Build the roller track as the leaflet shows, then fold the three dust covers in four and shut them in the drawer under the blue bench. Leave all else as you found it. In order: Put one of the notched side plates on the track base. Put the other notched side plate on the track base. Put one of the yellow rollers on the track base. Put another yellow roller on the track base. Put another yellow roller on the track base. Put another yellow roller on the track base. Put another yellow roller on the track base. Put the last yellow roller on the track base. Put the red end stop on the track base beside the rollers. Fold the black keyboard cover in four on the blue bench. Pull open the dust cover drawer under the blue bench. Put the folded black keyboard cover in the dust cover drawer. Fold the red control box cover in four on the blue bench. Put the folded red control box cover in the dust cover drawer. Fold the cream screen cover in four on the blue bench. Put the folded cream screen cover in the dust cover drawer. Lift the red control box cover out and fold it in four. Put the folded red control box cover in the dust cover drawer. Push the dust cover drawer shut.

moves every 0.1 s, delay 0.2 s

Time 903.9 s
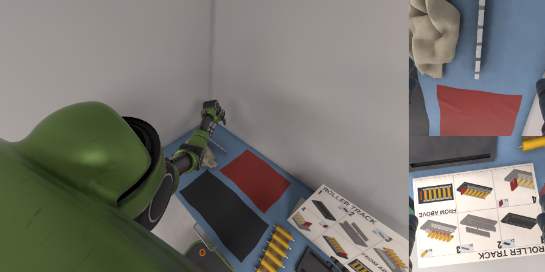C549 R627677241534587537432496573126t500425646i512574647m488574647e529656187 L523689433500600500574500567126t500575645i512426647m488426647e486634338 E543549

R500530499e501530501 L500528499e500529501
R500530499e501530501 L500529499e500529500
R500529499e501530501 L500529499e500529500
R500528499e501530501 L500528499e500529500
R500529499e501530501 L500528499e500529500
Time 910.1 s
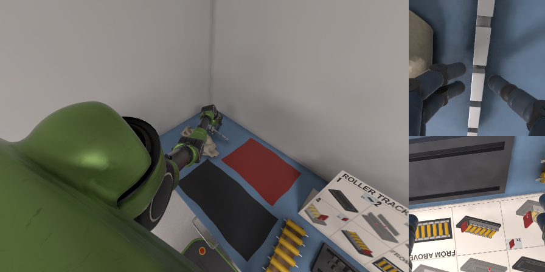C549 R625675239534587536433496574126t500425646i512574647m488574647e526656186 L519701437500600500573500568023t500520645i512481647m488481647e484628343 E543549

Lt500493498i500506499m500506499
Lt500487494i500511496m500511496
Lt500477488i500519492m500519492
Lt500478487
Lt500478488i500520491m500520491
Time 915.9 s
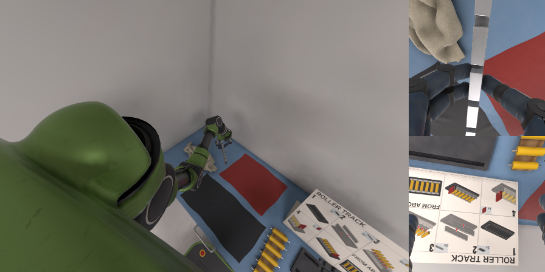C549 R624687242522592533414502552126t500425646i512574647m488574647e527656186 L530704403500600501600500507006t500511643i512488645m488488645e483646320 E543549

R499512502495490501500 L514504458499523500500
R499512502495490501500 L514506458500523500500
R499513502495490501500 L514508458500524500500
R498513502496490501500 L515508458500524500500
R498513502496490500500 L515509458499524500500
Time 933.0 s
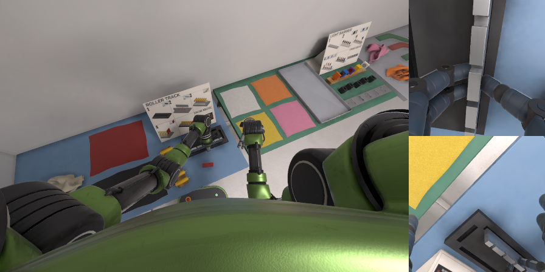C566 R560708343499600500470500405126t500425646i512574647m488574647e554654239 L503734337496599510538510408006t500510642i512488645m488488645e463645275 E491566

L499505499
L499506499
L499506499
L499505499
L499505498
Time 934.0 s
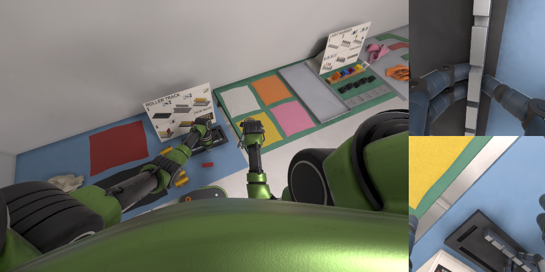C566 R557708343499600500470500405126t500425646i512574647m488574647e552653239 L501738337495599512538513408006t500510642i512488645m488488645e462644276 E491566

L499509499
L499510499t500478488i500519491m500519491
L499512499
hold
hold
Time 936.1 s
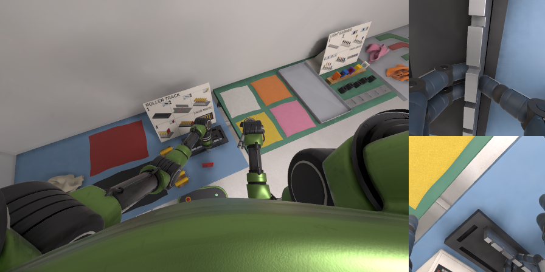C566 R560708343499600500470500405126t500425646i512574647m488574647e554654239 L503738337496599512537513408005t500508641i512486646m488486645e464645275 E491566

hold
hold
L499500499
L499501499
L499502499
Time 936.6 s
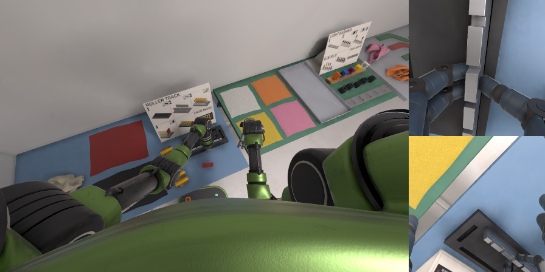C566 R560708343499600500470500405126t500425646i512574647m488574647e554654239 L503737337496599512537513408005t500508641i512486646m488486645e464645276 E491566

L499502499
L499502499
hold
hold
hold
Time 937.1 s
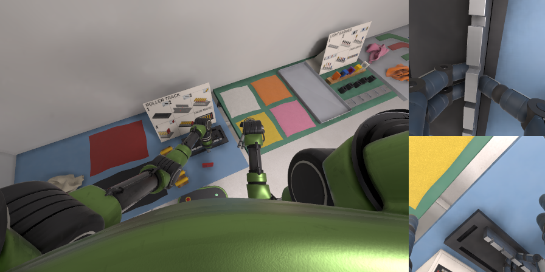C566 R560708343499600500470500405126t500425646i512574647m488574647e554654239 L503738337496599512537513408005t500508641i512486646m488486645e464644276 E491566

L499500499t500485492i500517493m500517493
Lt500495498i500506498m500506498
Lt500501500i500499500m500499500
Lt500502500i500498500m500498500
Lt500503500i500497500m500497500
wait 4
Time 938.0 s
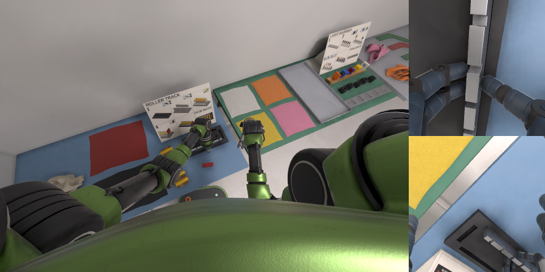C566 R557708343499600500470500405126t500425646i512574647m488574647e552653239 L501738337495599512538513408013t500512641i512482646m488482646e462644276 E491566

hold
L499495499498500499500
L499490500496500498500t500499500
L499486501495500498500
L499484501495500498500
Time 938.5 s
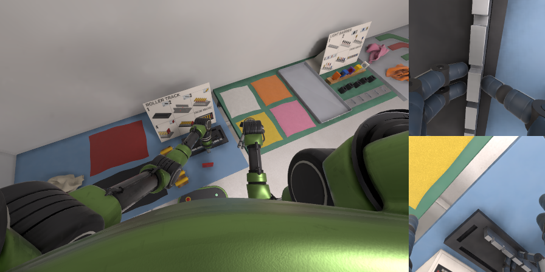C566 R557708343499600500470500405126t500425646i512574647m488574647e552653239 L501738337496599511538512408014t500513641i512482646m488482646e462644276 E491566

L499484500494499498500
L499484500494499498500t500507505m500500501
L499484500494500498500t500505503i500502500m500501500
L499486500495500498500t500498500i500506498m500506498
L499490500t500502501i500500501m500500501
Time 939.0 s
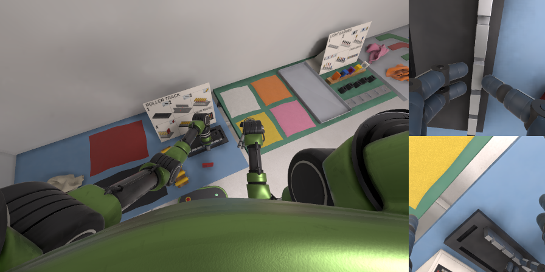C566 R560708343499600500470500405126t500425646i512574647m488574647e554654239 L503733338499600504538504408017t500516644i512482646m488482646e464643278 E491566

Li500498501m500499501
hold
Lt500498501i500504500m500504500
Lt500496500m500505500
Lt500495500i500505500m500505500
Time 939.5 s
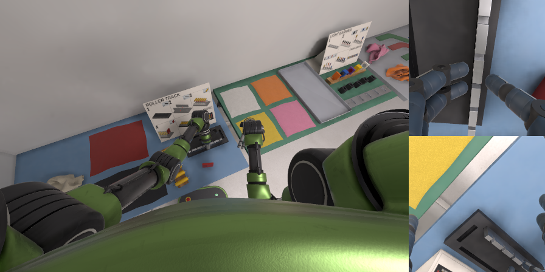C566 R560708343499600500470500405126t500425646i512574647m488574647e554654239 L503730338500600500538500408018t500518645i512483647m488483647e464643280 E491566

Lt500495500i500505500m500505500
Lt500495500i500505500m500505500
Lt500495500i500505500m500505500
Lt500495500i500505500m500506500
Lt500497500i500502500m500502500
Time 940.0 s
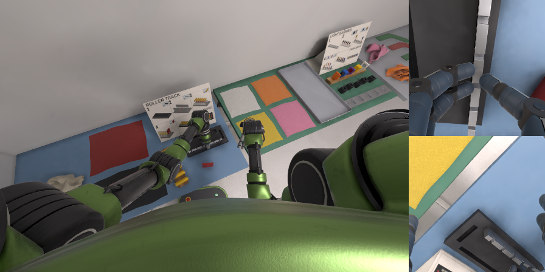C566 R560709343499600500470500405126t500425646i512574647m488574647e554654239 L503730338500600500538500408003t500511646i512490647m488491647e464643280 E491566

Lt500492496i500506497m500506497
Lt500483490i500514493m500514493
Lt500475484i500521489m500521489
Lt500482489i500515492m500516492
Lt500489495i500509496m500510496
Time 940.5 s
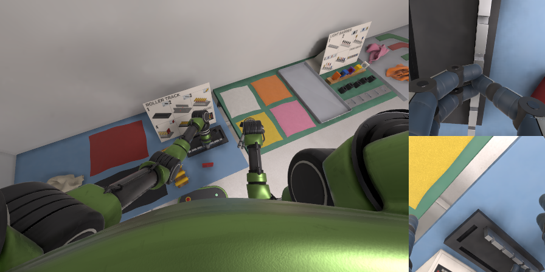C566 R560708343499600500470500405126t500425646i512574647m488574647e554654239 L503730338500600500538500408000t500502643i512497645m488497645e464643280 E491566

Lt500497499i500503499m500504499
Lt500503501i500498501m500499500
L500500499t500503501i500498501m500498500
L500503499
L500506499
L500508499
L500508499
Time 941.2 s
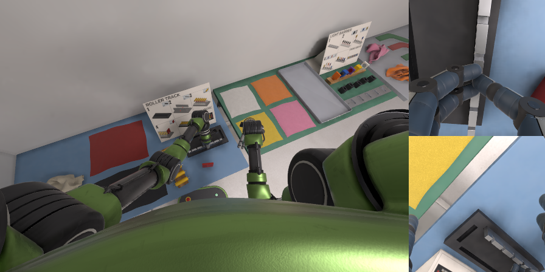C566 R560708343499600500470500405126t500425646i512574647m488574647e554654239 L503730338500600500538500408000t500504643i512496646m488496646e464643280 E491566

L500508499
L499506499
L499507498
L499508498m500499501
L499509498t500491495i500507497m500507497
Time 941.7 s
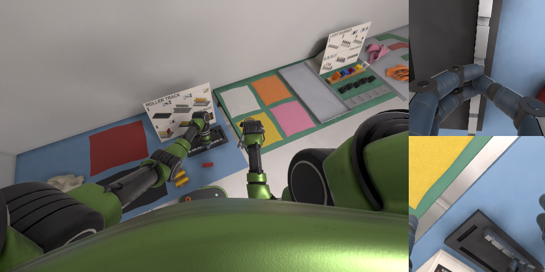C566 R557708342499600500470500405126t500425646i512574647m488574647e552653239 L501732337500600500538500408000t500504643i512497645m488497645e462641281 E491566

L499511498t500481488i500515492m500515492
L499512497t500476484i500519489m500519489
L499512496
L500513495t500479487i500516492m500517492
L499513495t500481488
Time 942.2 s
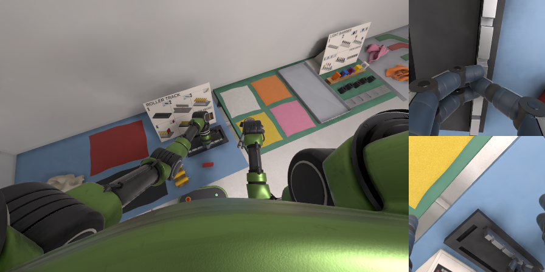C566 R557708343499600500470500405126t500425646i512574647m488574647e552653240 L501733339500600501539501408000t500500641i512500643m488500642e463640283 E491566

L499513496t500484490i500510496m500511496
L499513496t500484490
Lm500509497
L499513495
Li500507498m500507498
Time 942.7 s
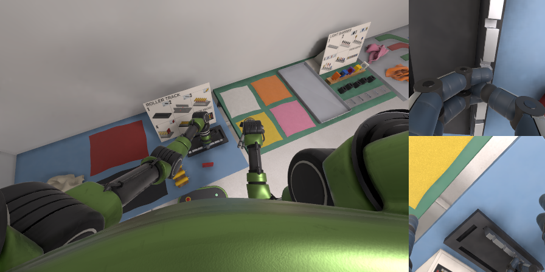C566 R557708343499600500470500405126t500425646i512574647m488574647e552653240 L501734339500600500538500408000t500496639i512507638m488508638e463639285 E491566

Lt500489494i500503501m500503501
Lt500494497i500499503m500498503
Lt500500501i500494505m500494505
Lt500505503i500490507m500490507
L499510495t500496498i500497504m500497504
L498507495t500486491i500505499m500505499
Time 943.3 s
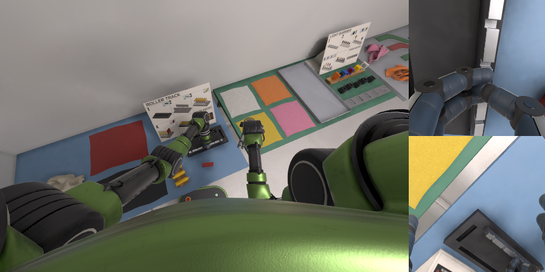C566 R557708343499600500470500405126t500425646i512574647m488574647e552653240 L501734339501600500538500408000t500497639i512508638m488509638e464639285 E491566

L498504495t500484489i500507498m500507498
L498501496t500484489m500507497
L498499496
L498496496t500485490i500508496m500508496
L498494497
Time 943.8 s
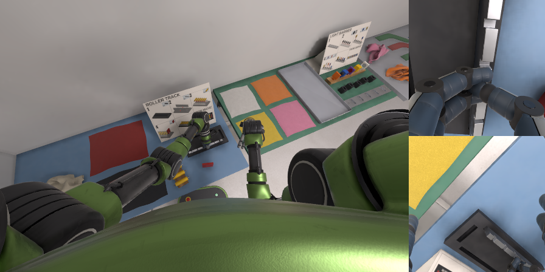C566 R557708343499600500470500405126t500425646i512574647m488574647e552653240 L501734338501600500538500408000t500495639i512507639m488508639e463640283 E491566

L499492498t500485490
L499490499i500509495m500509495
L500491499t500487491i500508496m500508496
L499493499t500492495i500503499m500503499
Lt500497498i500499501m500499501
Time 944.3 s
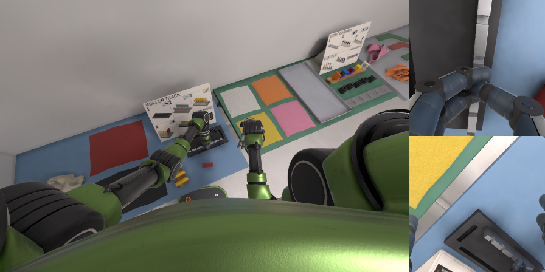C566 R560708343499600500470500405126t500425646i512574647m488574647e554654239 L503732338500600500538500408000t500495639i512506640m488507640e464642281 E491566

Lt500503501i500495503m500495503
Lt500508504i500491505m500491505
Lt500508503i500490505m500491505
Lt500508503m500491505
Li500490505m500490505
Lt500513504i500485506m500485506
Lt500522504i500476506m500477506
Lt500528504i500470506m500475506
Lt500528505
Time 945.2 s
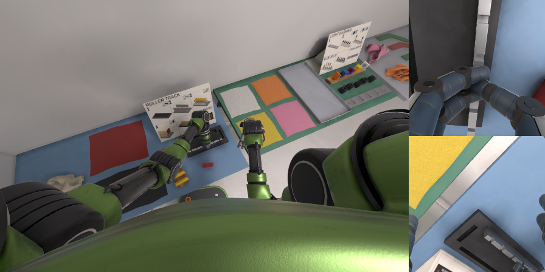C566 R560708343499600500470500405126t500425646i512574647m488574647e554654239 L503731338500600500538500408000t500499640i512505642m488506642e464643280 E491566

Lt500524504i500476505m500475506
Lt500508501i500492501m500486502
Lt500502500
Lt500500501m500496500
Lt500499501i500501500
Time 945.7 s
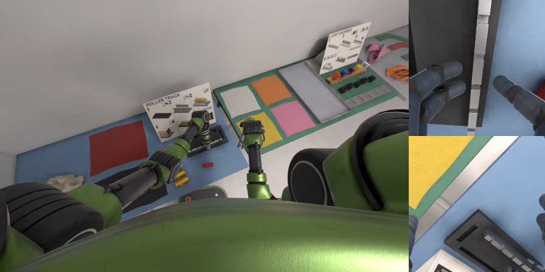C566 R560708343499600500470500405126t500425646i512574647m488574647e554654239 L503731338500600500538500408033t500527644i512475648m488479647e464643280 E491566

Li500501499m500501499
Lt500498500
hold
Lt500499500
Li500501500
L500500499t500499500m500501500
L500503499t500498500i500503499m500504499
L500506499i500501500m500502500
L500509498t500497499i500503499m500504499
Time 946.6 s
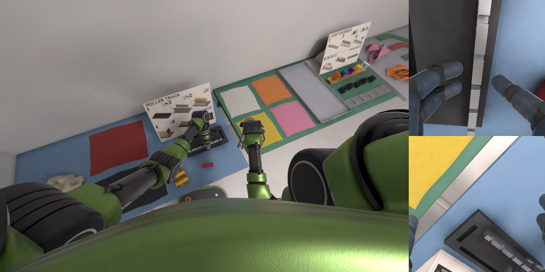C566 R560708343499600500470500405126t500425646i512574647m488574647e554654239 L503731338500600500538500408031t500525645i512477647m488477647e464642280 E491566

L500511498t500499500i500501500m500500501
L500511498t500498500i500502500m500502500
L499511499t500500501i500500501m500499500
L499511498t500498500i500502500m500502499
L499511499t500500501i500499500m500499500
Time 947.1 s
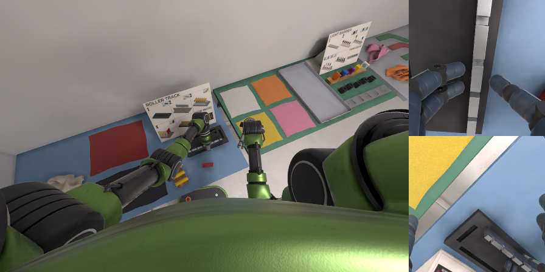C566 R560708343499600500470500405126t500425646i512574647m488574647e554654239 L503735338500600500538500408025t500522645i512479646m488480647e465641282 E491566

Li500499500
L500504499i500499500
hold
hold
hold
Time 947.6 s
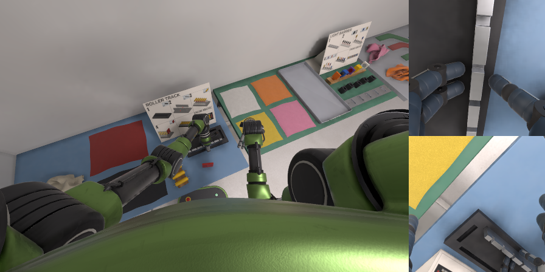C566 R560708343499600500470500405126t500425646i512574647m488574647e554654239 L503738338500600500538500408026t500522646i512479647m488479647e466640285 E491566

Lt500495500i500504500m500504500
Lt500494500i500505500m500505500
Lt500494500i500505500m500505500
Lt500494500i500505500m500505500
Lt500494500i500505500m500505500
Lt500494500i500505500m500505500
